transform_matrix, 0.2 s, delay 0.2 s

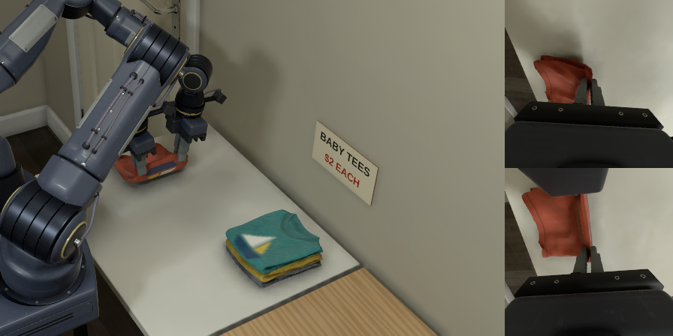R 411 135 69, 13 5 -99, -2 -100 -6, 7. L 517 133 69, -14 6 -99, -2 -100 -6, 7. Base. Camera -245 -1150 1152, 49 64 -60, 82 -57 6
right matrix: 0.991 -0.018 0.134 0.411 -0.026 -0.998 0.055 0.135 0.133 -0.058 -0.989 0.069; gripper: 0.007
left matrix: 0.990 -0.023 -0.136 0.517 -0.014 -0.998 0.065 0.133 -0.138 -0.062 -0.989 0.069; gripper: 0.007
base: 0.000 0.000 0.000

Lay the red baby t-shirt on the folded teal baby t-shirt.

right matrix: 0.991 -0.018 0.133 0.412 -0.023 -0.999 0.042 0.138 0.132 -0.044 -0.990 0.106; gripper: 0.006
left matrix: 0.991 -0.014 -0.135 0.517 -0.008 -0.999 0.044 0.136 -0.135 -0.042 -0.990 0.106; gripper: 0.006
